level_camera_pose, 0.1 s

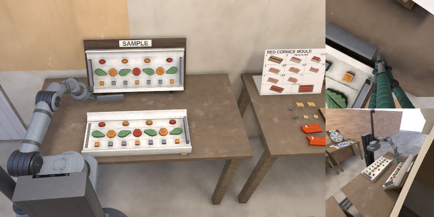R -427 1268 1154, 17 85 50, -28 53 -80, 4. Base. Camera 1314, 1 76 64, 100 -2 0
R393817538517585550472553420004 B500500500

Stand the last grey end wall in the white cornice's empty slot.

R393817539517585550472553420007
